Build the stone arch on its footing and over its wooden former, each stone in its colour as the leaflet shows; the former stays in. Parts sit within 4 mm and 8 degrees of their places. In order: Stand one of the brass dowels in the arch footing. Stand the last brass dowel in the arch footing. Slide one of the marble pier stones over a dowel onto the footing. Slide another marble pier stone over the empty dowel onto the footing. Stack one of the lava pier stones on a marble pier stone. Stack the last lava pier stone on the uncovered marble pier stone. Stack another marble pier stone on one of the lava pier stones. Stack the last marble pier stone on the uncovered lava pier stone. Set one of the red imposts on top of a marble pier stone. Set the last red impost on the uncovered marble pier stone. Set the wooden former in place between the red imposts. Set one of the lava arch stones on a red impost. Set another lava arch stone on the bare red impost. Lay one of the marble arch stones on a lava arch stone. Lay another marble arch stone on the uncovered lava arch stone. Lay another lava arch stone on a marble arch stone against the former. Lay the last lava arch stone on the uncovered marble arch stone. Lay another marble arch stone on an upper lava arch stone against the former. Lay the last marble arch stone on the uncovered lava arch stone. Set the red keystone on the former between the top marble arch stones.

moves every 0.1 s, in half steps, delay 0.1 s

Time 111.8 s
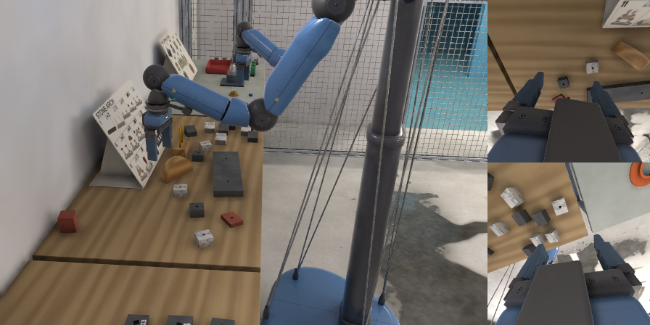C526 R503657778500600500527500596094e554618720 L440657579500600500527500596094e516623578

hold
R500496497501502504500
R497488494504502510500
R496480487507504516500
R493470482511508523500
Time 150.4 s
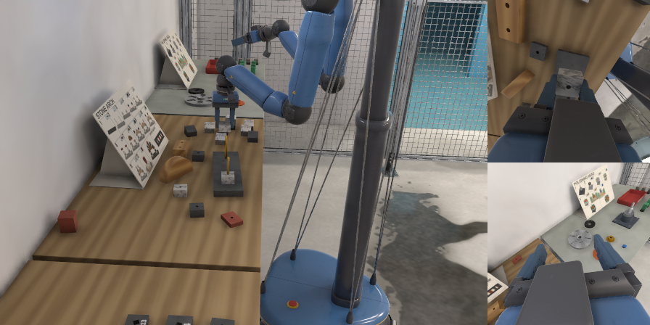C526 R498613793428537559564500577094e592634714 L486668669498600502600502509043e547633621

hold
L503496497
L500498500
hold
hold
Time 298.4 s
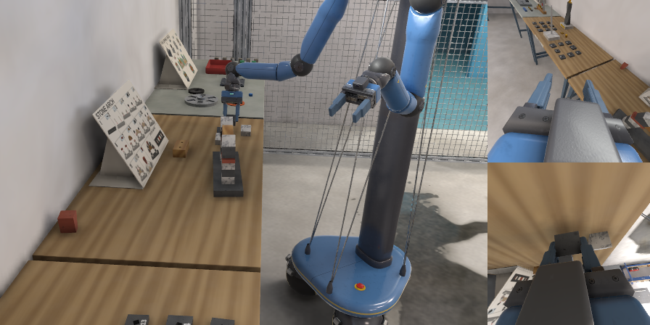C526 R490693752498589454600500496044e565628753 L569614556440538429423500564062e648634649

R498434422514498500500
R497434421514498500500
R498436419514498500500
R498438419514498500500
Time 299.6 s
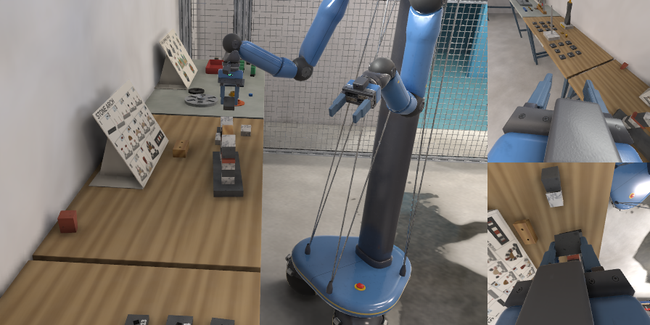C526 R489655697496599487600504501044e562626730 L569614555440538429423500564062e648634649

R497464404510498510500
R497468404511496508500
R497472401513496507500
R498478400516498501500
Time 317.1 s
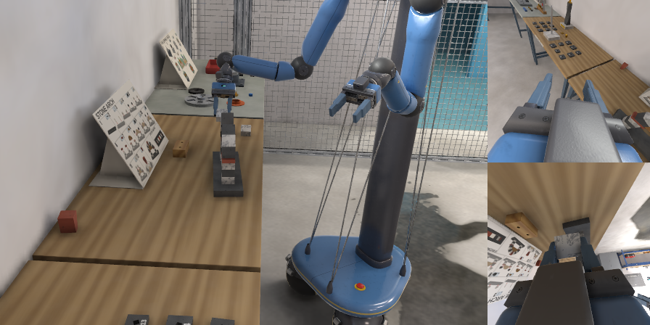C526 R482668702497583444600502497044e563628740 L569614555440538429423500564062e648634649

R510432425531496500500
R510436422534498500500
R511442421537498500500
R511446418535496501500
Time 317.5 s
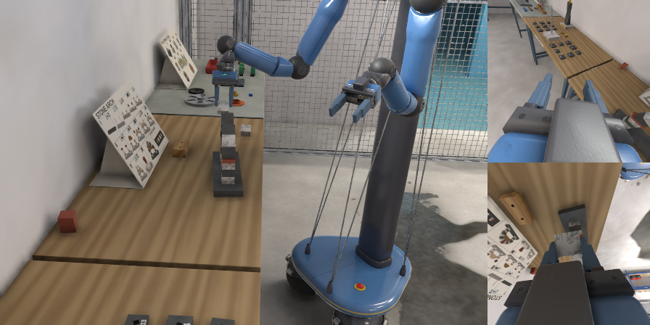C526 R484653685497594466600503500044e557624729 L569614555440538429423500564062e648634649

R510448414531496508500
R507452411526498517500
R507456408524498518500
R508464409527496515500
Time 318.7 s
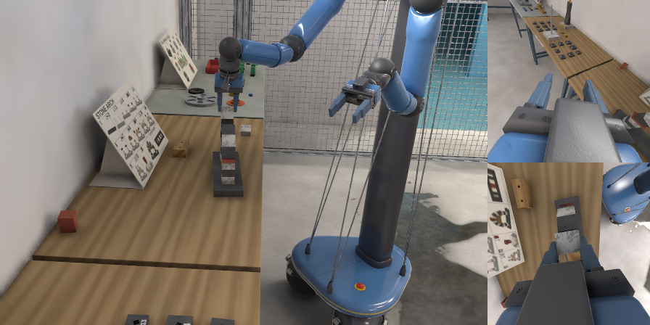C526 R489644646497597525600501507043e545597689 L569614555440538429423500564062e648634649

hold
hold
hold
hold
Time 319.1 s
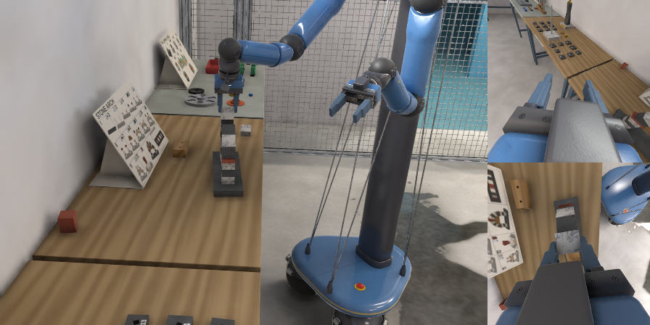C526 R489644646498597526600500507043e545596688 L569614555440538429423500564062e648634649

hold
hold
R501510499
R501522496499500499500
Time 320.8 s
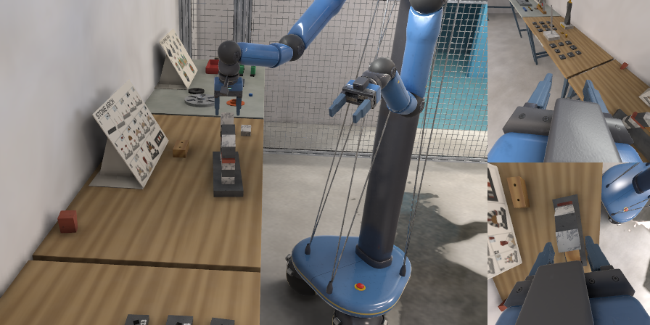C526 R489646646498597524600500506062e545597689 L569614555440538429423500564062e648634649

R510502558472500511500
R513516581470500507500
R519528592473502502500
R519532595476504496500
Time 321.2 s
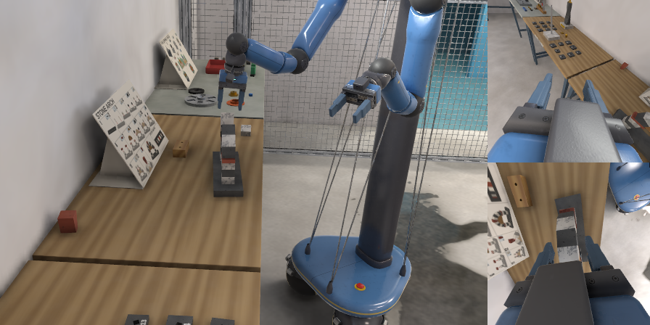C526 R491646657490599505599509506062e553614704 L569614555440538429424500564062e648634649

R520536593479502490500
R522538592480502486500
R522540592477502489500
R519542592475502494500
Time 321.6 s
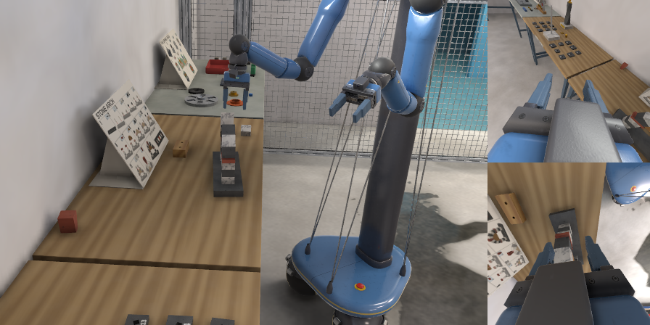C526 R495653678496599487600504503062e562625722 L569614555440538429424500564062e648634649

R517542590473502499500
R519544589473502499500
R517546588473502499500
R516546586475502500500
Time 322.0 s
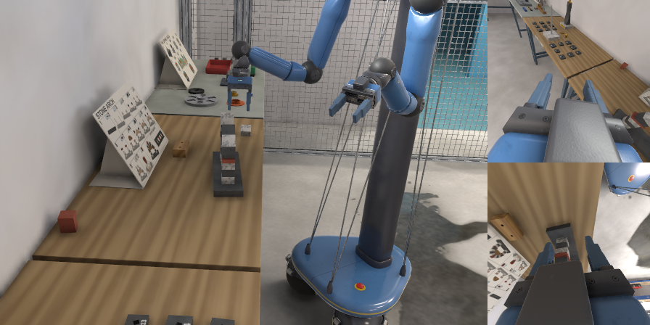C526 R499663698499594467600502501062e574631736 L569614555440538429424500564062e648634649

R517548585475502500500
R517550585473504499500
R517550585473504499500
R516550586475502500500
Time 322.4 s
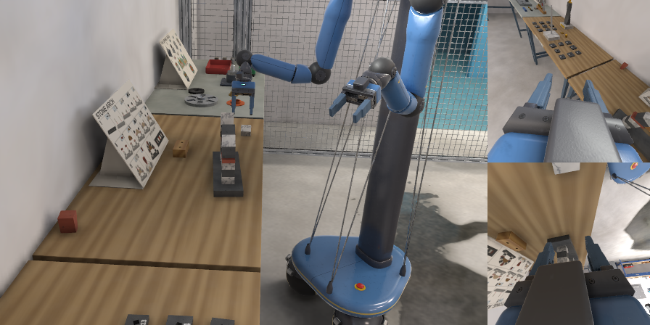C526 R503673717498585448600501499062e583633743 L569614555440538429424500564062e648634649

R516548581477502500500
R513544572479502499500
R509534554484500499500
R507522535490500499500
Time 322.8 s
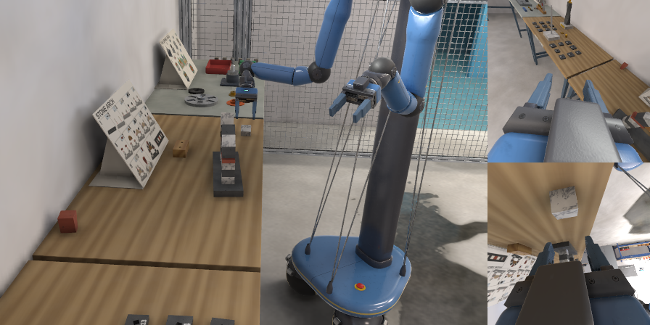C526 R506684735497574432600500497062e582633747 L569614555440538429424500564062e648634649

R504510518
R501504504500500500500
R501500499
hold
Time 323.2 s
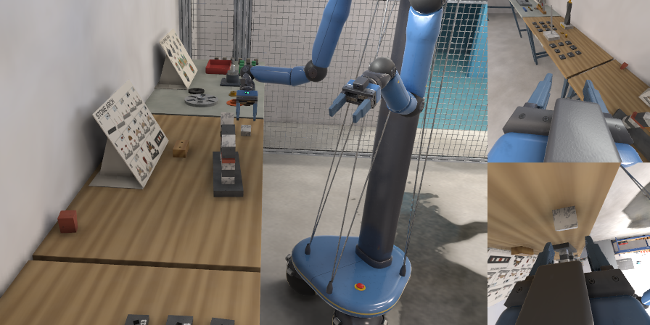C526 R507687740498570429600500497062e580632749 L569614555440538429424500564062e648634649

hold
hold
R501514499
R501528499501502499500
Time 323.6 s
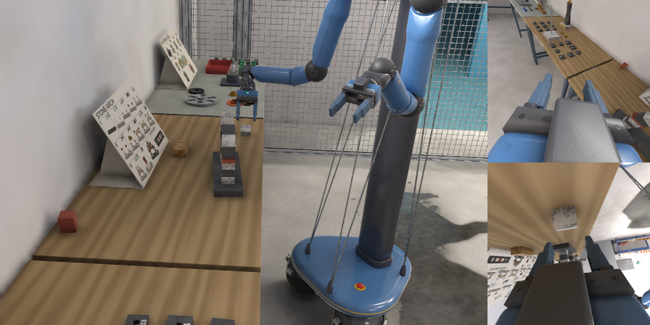C526 R507687740498570429600500497062e580632749 L569614555440538429424500564062e648634649

R501542499
R501550499501500501500
R500546500
R499532501
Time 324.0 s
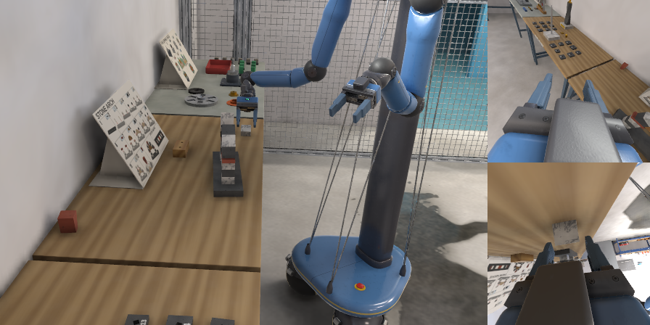C526 R507696740498571429600500496062e579632749 L569614555440538429424500564062e648634649

R499516501
hold
hold
R501500499500500500473
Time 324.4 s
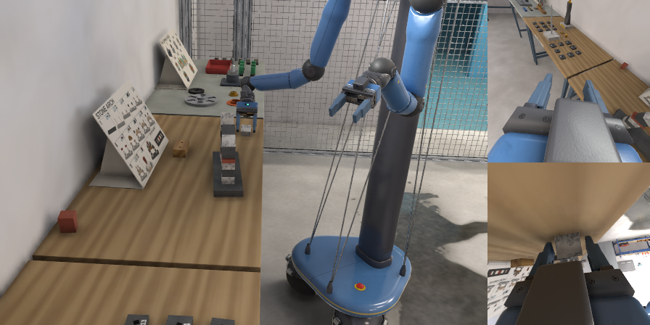C526 R507700740497571429600500496062e577632750 L569614555440538429424500564062e648634649

hold
hold
hold
hold
hold
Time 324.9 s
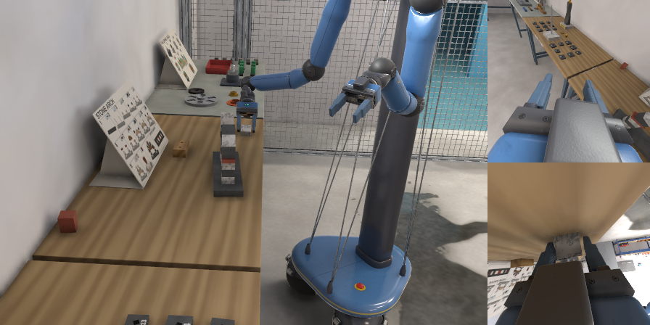C526 R507700740497571429600500496048e577632750 L569614555440538429424500564062e648634649

hold
hold
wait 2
R500484497
R500464492501494504500
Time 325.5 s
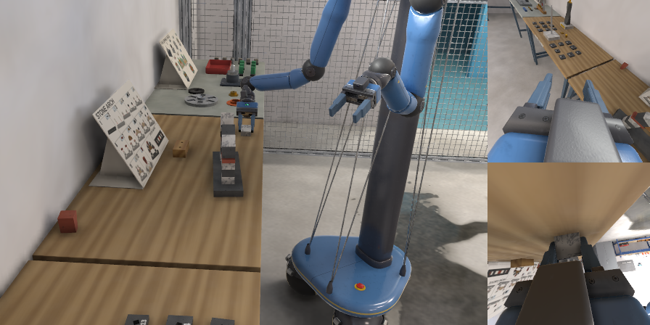C526 R507700740497571429600500496044e577632750 L569614555440538429424500564062e648634649

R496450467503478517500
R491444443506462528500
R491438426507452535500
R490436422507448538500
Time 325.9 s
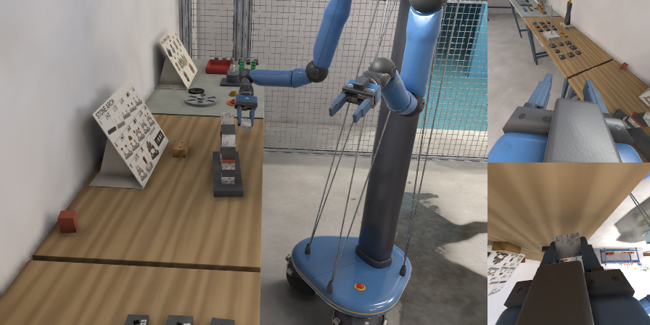C526 R506689731501574432597515517044e580632747 L569614555440538429423500564062e648634649

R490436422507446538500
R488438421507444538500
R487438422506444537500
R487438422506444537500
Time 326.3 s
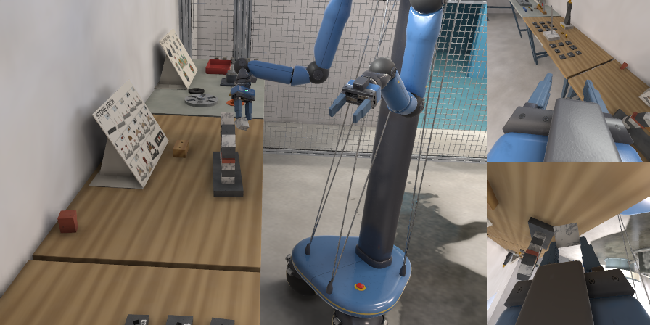C526 R504675713505579439574538556035e581633743 L569614555440538429423500564062e648634649

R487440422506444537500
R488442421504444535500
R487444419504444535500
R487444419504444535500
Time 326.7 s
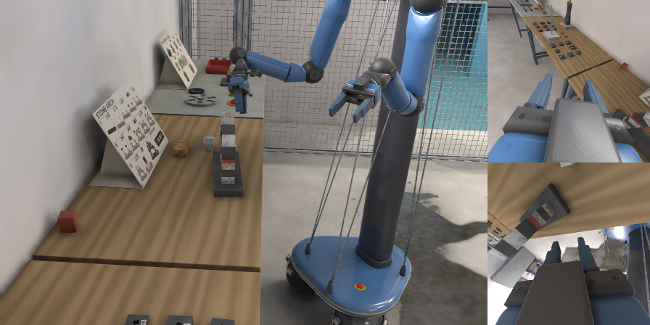C526 R501662696508584446531550581035e575631739 L569614555440538429423500564062e648634649

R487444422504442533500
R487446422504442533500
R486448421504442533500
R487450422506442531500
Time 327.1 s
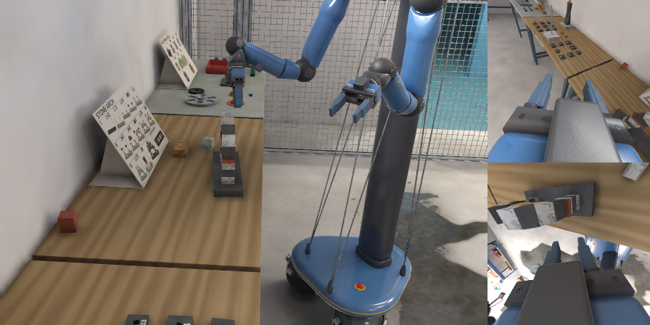C526 R498650678508588453479548585035e565628732 L569614555440538429423500564062e648634649

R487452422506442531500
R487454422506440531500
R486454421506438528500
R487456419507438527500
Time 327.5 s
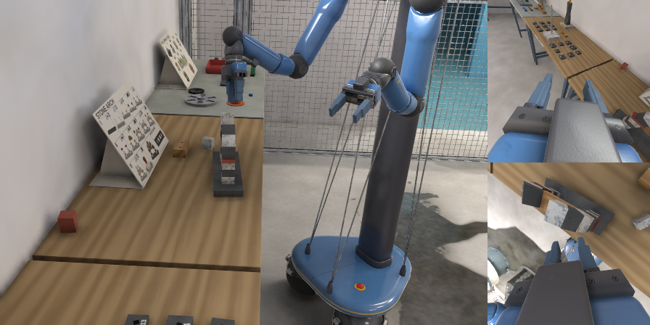C526 R495640660507592461433534566035e555622720 L569614555440538429423500564062e648634649

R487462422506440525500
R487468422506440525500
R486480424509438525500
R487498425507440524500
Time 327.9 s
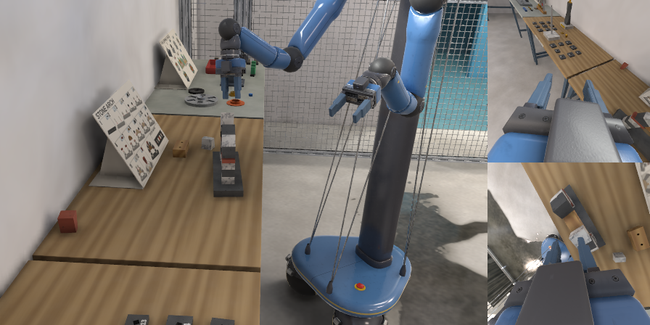C526 R492632643506595469405515529035e547611707 L569614555440538429423500564062e648634649

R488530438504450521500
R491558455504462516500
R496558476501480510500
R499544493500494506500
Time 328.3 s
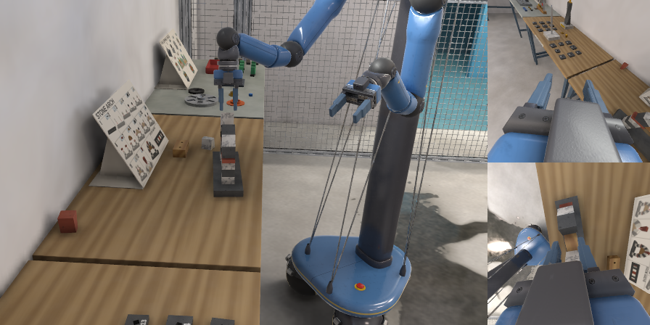C526 R490640630503597475400502494035e546604697 L569614555440538429423500564062e648634649

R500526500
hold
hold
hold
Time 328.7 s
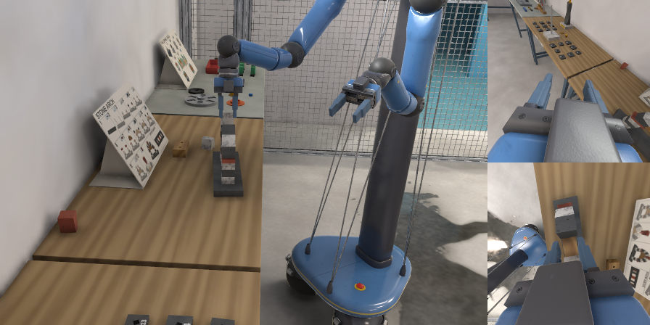C526 R490645630502597475400500493035e547605697 L569614555440538429424500564062e648634649

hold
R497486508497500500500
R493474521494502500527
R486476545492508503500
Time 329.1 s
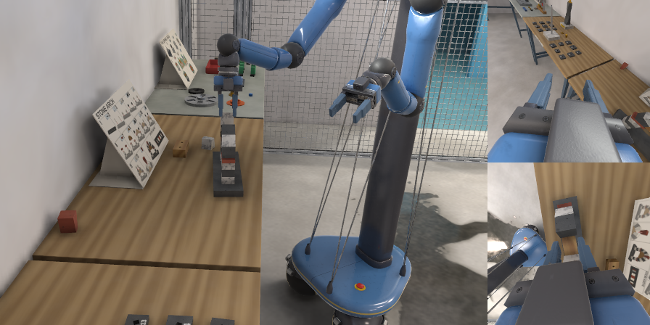C526 R489643631501596473400500494035e547606698 L569614555440538429424500564062e648634649

R479486569487514504500
R475502585483516503500
R472516591480518503500
R472528591482518504500
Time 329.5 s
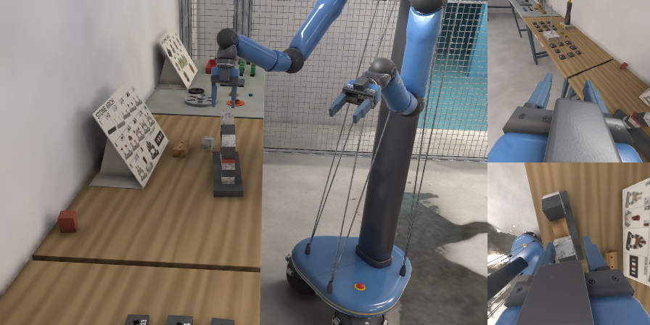C526 R484641646495593463400497505062e549613708 L569614555440538429424500564062e648634649

R473538586483516503500
R475548582483514503500
R475554579483514503500
R476558575483514503500
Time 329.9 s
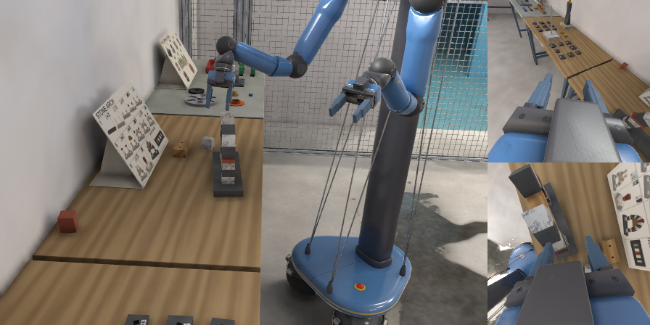C526 R478650665488587452402496517062e555622723 L569614555440538429424500564062e648634649

R478562574483514503500
R479566572484514501500
R479568572486512503500
R479570567486512503500
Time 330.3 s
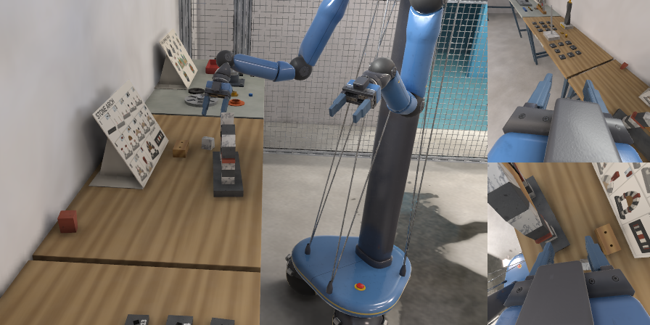C526 R473665682482580443404498528062e561626733 L569614555440538429424500564062e648634649

R480570565486512503500
R482568561487510501500
R485562552489510500500
R486548540493508501500
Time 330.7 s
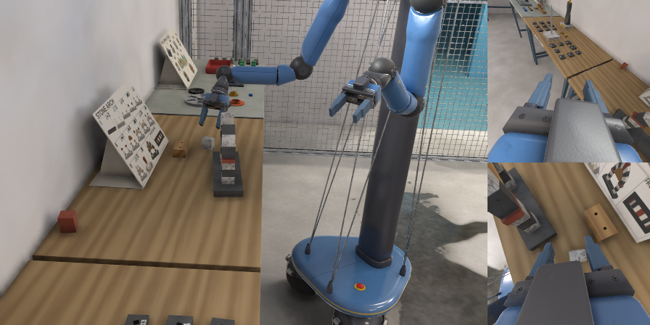C526 R469680696476573436406500535062e563628739 L569614555440538429424500564062e648634649

R493532527496504501500
R497514514
R500504503500502500500
hold
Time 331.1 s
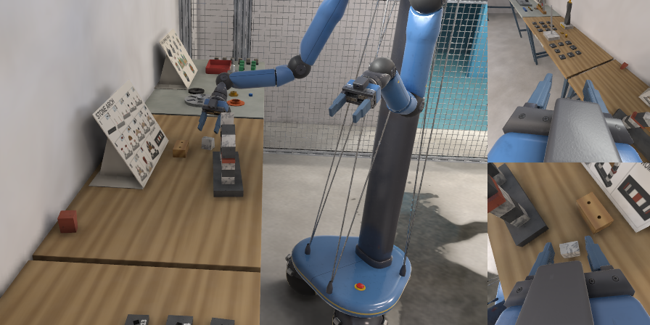C526 R467686701473571434408501538062e561627741 L569614555440538429424500564062e648634649

hold
hold
hold
R501512499500498500500
R503526497499496501500
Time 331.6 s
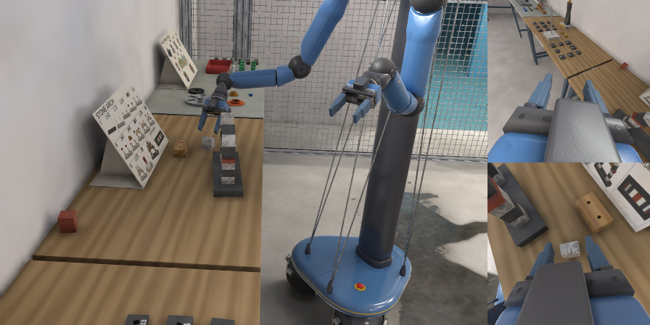C526 R467686700473571435408501538062e561627741 L569614555440538429424500564062e648634649

R503538497499496501500
R501546499
R500544500
R500532500
